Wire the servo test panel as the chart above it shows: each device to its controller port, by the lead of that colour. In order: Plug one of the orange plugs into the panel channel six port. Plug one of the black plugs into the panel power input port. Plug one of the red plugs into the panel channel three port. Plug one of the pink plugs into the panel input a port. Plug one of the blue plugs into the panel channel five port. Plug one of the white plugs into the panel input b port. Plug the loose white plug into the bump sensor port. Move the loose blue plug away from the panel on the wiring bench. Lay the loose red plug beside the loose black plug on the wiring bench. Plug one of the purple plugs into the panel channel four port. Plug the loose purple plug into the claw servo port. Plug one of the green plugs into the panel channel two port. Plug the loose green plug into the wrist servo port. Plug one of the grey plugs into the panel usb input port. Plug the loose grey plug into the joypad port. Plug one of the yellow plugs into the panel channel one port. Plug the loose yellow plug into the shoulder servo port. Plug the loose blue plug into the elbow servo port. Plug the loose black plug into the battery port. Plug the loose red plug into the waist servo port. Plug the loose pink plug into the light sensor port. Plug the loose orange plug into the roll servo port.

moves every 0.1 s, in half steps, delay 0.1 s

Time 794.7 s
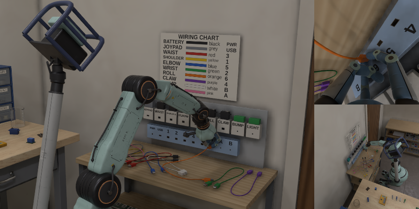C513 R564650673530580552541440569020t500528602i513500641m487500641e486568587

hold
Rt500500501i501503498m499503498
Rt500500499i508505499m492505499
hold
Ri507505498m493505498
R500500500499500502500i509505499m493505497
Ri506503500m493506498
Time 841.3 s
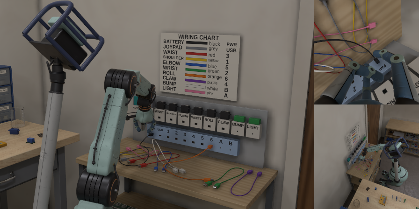C513 R485641695493591541506459591038t500528603i523513646m477513647e469563587

R500500476487448497500
R498500477488448495500
R498498477490448494500
R496498478488448492500
R496500478488448492500
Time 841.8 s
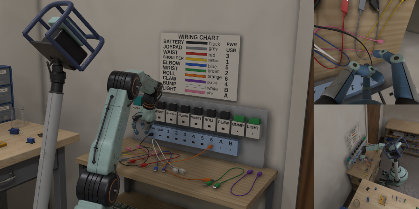C513 R484640687481596522455471585038t500528603i523513646m477513647e471566592

R496500478492448493500
R496502478497450495500
R496504478501450498500
R497506479505450504500
R497508479506450508500
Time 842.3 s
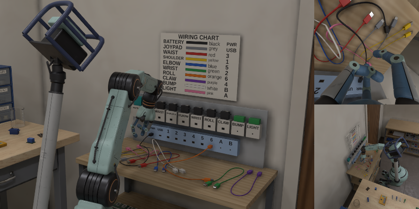C513 R483641680478597509419477554038t500528603i523513646m477513647e472567593

R496510478506450511500
R496510478505450512500
R496508478505450512500
R497508479505450512500
R494508479502450513500
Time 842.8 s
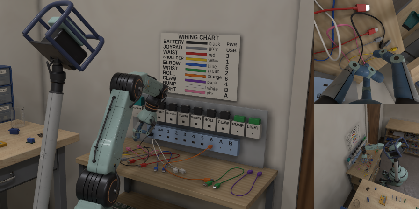C513 R481643674465594501407465510038t500528603i523513646m477513647e474568594

R493510481500450513500
R493510481500450513500
R493508481500450513500
R491510479497450513500
R490512481495452512500
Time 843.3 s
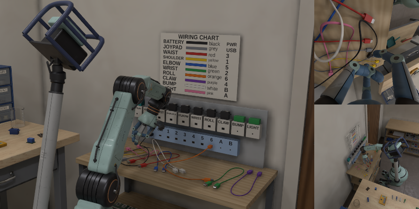C513 R479646668458589482417455467038t500528603i523513646m477513647e476572601

R490518484495458512500
R495526488496470507500
R497530492497482503500
R498528496499492502500
R498518499
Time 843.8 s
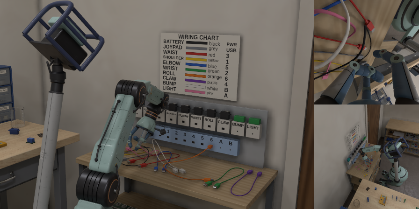C513 R477652664460585467434448446038t500528603i523513646m477513647e477576606

hold
hold
hold
hold
R499516502500504500500
R497534503500508500500
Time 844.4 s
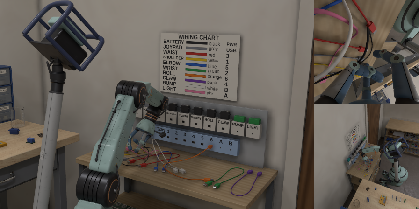C513 R477654664460585467434448446038t500528603i523513646m477513647e477577606

R496546505500510500500
R495548503500508500500
R497540500500506500500
R500524500
R500514500
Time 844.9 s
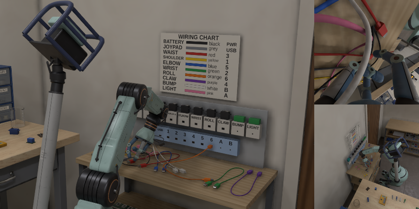C513 R476664665457585469431447451038t500528603i523513646m477513647e478579608

R500506500
hold
hold
hold
hold
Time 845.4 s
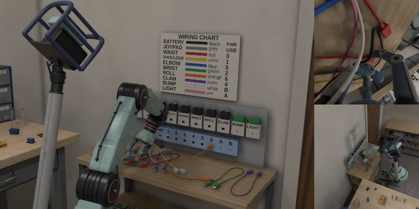C513 R476666665457585469430448451038t500528603i523513646m477513647e478579608

hold
Ri492495501m508496501
Ri483490492m517490492
Ri483490492m517490492
Ri483491491m517490491
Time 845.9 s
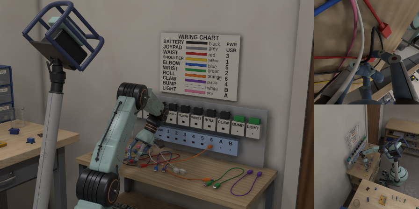C513 R476666665457585470430448451024t500528603i514507644m486508645e478579608

Ri483493490m517493490
Ri482496489m518496489
hold
Rt500500499i482499490m518498490
Rt500500498
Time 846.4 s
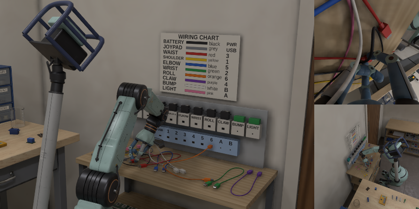C513 R476666665457585470430448451021t500528603i513502642m487503642e478579608

hold
hold
hold
R500488500
R500472500
R501452498500508500500
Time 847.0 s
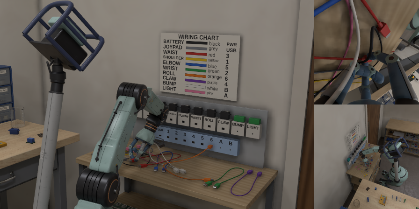C513 R476663665457585470430448451021t500528601i513502642m487503642e478578607

R504438498501518498500
R510432495501532498500
R511428494501544498500
R511428494501552498500
R511430494500554500500
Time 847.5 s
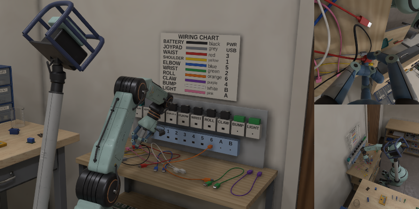C513 R478645664451586486417450476021t500528601i513502642m487503642e476569595

R511430494498554499500
R511430494500554497500
R509428492500554497500
R507430492498554499500
R508430494498554499500
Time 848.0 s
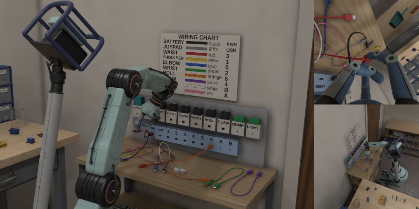C513 R481625663452587512415451521021t500528601i513502642m487503642e471560580

R507432492500554497500
R505430494498556496500
R504430495497554497500
R504430495498554499500
R504430495498554499500
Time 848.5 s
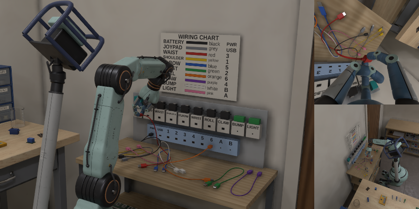C513 R483606662466588532436453561021t500528601i513502642m487503642e463555566

R503430497498554499500
R503432497497554497500
R503430497497556497500
R501430498498554499500
R503424500500550500500
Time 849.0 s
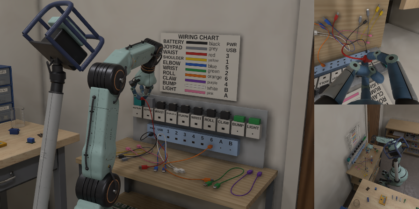C513 R484587661488590543475455586021t500528601i513502642m487503642e460554558

R504420501504542501500
R507408501509528502500
R510394498514514502500
R514390499518506500500
R513388500521502500500
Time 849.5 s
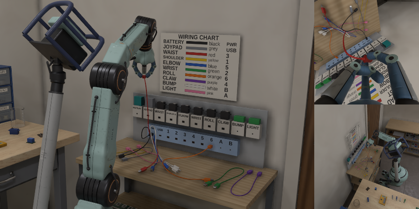C513 R487560661498585553496447584021t500528601i513502642m487503642e462555561

R511400502520500501500
R510412501517498502500
R510426501516498500500
R509432502513500500500
R506452502510500501500
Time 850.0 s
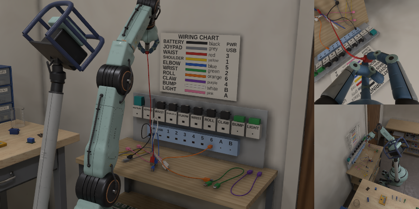C513 R490536661497575566497434575021t500528601i513502642m487503642e467558574

R503470503
R501486498503500500500
hold
hold
hold
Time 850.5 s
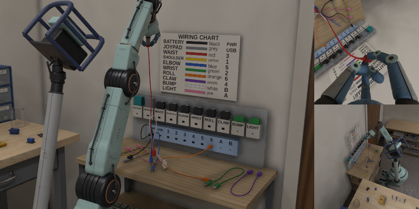C513 R490532662497573568497432573021t500528601i513502642m487503642e471561580

R502500501
hold
hold
hold
hold
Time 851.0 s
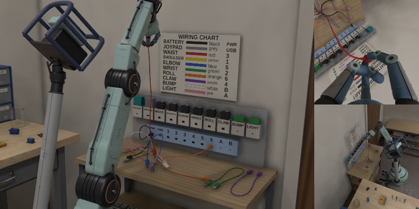C513 R490532662497573568497432573021t500528601i513502642m487503642e471561581

hold
hold
hold
hold
hold
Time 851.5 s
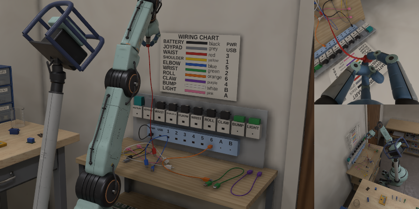C513 R490532662497573568497432573021t500528601i513502642m487503642e471561581

hold
hold
hold
hold
R496498510503500500500
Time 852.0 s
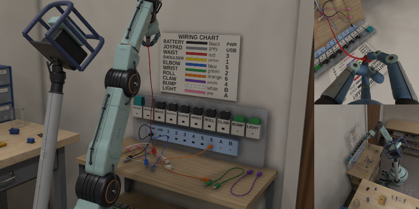C513 R490532662497573568497432573021t500528601i513502642m487503642e471561581

R492494525508500499500
R489490543513500500500
R484486558518500500500
R483486572521500500500
R480482570523500501500
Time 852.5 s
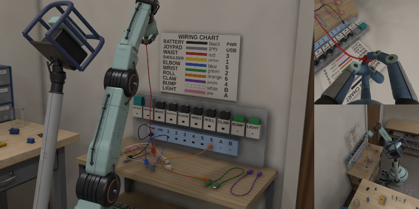C513 R487530673497565576497424565021t500528601i513502642m487503642e470561582

R482484569523500501500
R485486566523500501500
R488488551517500502500
R492490530510500501500
R496494517506500500500
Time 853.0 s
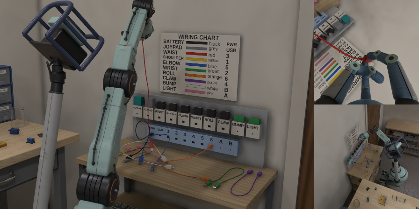C513 R483525690496551586498414551021t500528601i513502642m487503642e468562586

hold
hold
hold
hold
hold
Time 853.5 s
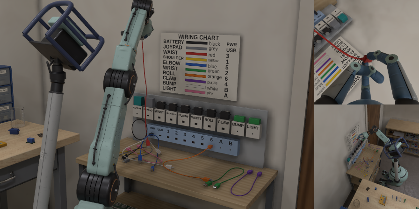C513 R482525690496550586498413550021t500528601i513502642m487503642e468562586

hold
hold
hold
hold
hold
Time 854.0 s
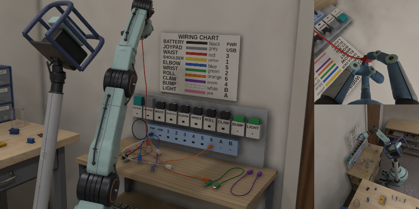C513 R482525690496550586498413550021t500528601i513502642m487503642e468562585

hold
hold
hold
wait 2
R505508494
R512518486
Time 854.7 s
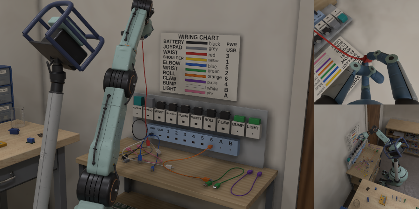C513 R483525690496550586498413550021t500528601i513502642m487503642e468561583

R520532470
R528548461
R531554455
R534556455500500500500
R535556456
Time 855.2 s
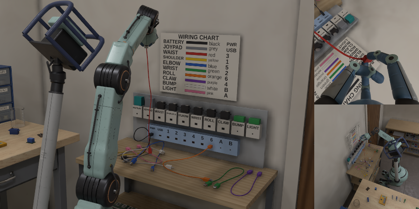C513 R489537681496550587498413549020t500528601i513502642m487503642e461554561

R538554453500504500500
R542542452500508500500
R547532448498514499500
R553522448497520500500
R556516448497522500500
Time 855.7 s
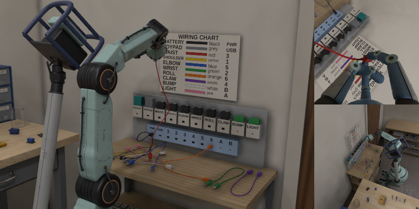C513 R501549668502549587501413549021t500528601i513502642m487503642e450553552

R557514446497524500500
R554510449498524499500
R552498452498526499500
R547482458498526499500
R542462467500528500500
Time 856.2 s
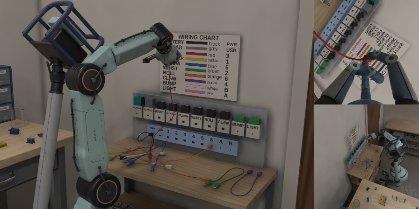C513 R517550654521549584512413548020t500528601i513502642m487503642e442554552

R537444476500530500500
R533438481498530499500
R528438482498528499500
R520452486500520500500
R513472490500514500500
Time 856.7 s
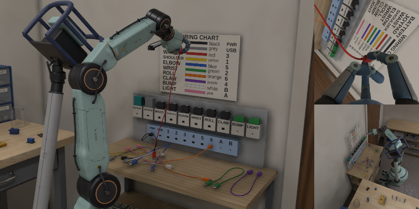C513 R526535648542550576524413544021t500528601i513502642m487503642e446554555

R507486495
hold
hold
R500500500
hold
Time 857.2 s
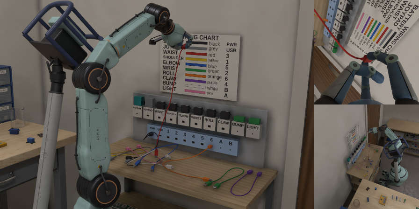C513 R528533647545550574526413543020t500528601i513502642m487503642e447554556

hold
hold
hold
hold
hold
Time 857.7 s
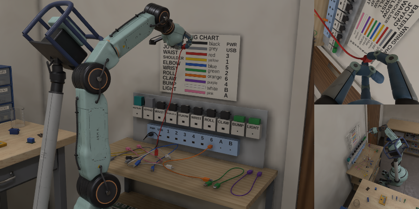C513 R528533647545550574526413543021t500528601i513502642m487503642e447554556

hold
hold
hold
hold
hold
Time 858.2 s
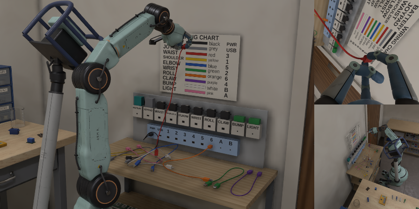C513 R528533647545550574526413543020t500528601i513502642m487503642e447554556

hold
hold
hold
hold
hold
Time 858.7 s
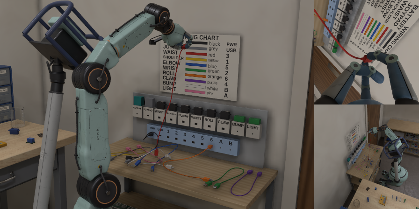C513 R528533647545550574526413543021t500528601i513502642m487503642e447554556

hold
hold
hold
hold
hold
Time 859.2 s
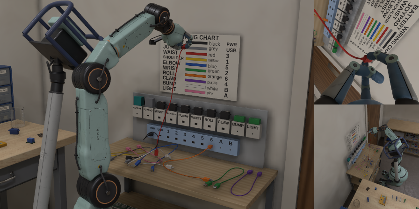C513 R528533647545550574526413543020t500528601i513502642m487503642e447554556

hold
hold
hold
hold
hold
